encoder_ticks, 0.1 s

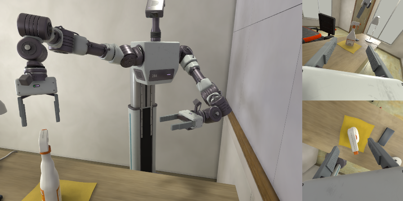R joints 145 76 -140 61 -85 11 -101, 421 -678 315, 25 -3 -97, -12 -99 0, 84. L joints 49 1 -49 63 -51 24 27, 510 -241 251, -12 -99 0, -99 12 0, 86. Torso joints 783. Camera 1113 -696 551, -82 51 -26, 53 85 1
3699,2910,451,2744,1086,2178,894,84,2600,2062,1490,2766,1463,2326,2356,86,783

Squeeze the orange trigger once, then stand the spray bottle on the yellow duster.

3745,2891,388,2743,1089,2206,898,84,2601,2062,1490,2765,1463,2325,2357,86,782
